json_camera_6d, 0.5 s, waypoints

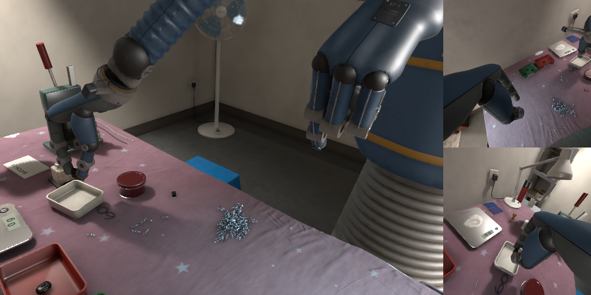R -346 47 807, -12 93 36, -89 -26 37, 1, tips 26 56 198, 29 95 200, 11 71 102, -19 68 90. L 174 -29 548, -6 79 61, 68 -42 60, 11, tips 26 -48 198, 29 -101 200, 11 -70 120, -19 -65 106. Camera 530, 3 -89 -45
{"right": {"position": [-0.346, 0.047, 0.807], "rotation": [-0.438, 0.274, -0.856, -0.891, -0.260, 0.373], "gripper": 0.001, "thumb": [0.026, 0.056, 0.198], "index": [0.029, 0.095, 0.200], "middle": [0.011, 0.071, 0.102], "ring": [-0.019, 0.068, 0.090]}, "left": {"position": [0.174, -0.029, 0.548], "rotation": [-0.733, -0.450, 0.510, 0.678, -0.422, 0.602], "gripper": 0.011, "thumb": [0.026, -0.048, 0.198], "index": [0.029, -0.101, 0.200], "middle": [0.011, -0.070, 0.120], "ring": [-0.019, -0.065, 0.106]}}

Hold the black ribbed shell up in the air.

{"right": {"position": [-0.289, -0.011, 0.751], "rotation": [-0.114, 0.081, -0.990, -0.983, -0.154, 0.101], "gripper": 0.000, "thumb": [0.027, 0.063, 0.196], "index": [0.031, 0.088, 0.198], "middle": [0.011, 0.071, 0.102], "ring": [-0.019, 0.069, 0.090]}, "left": {"position": [0.158, -0.023, 0.539], "rotation": [-0.721, -0.571, 0.393, 0.686, -0.511, 0.518], "gripper": 0.012, "thumb": [0.026, -0.048, 0.198], "index": [0.029, -0.102, 0.200], "middle": [0.011, -0.070, 0.120], "ring": [-0.019, -0.065, 0.106]}}
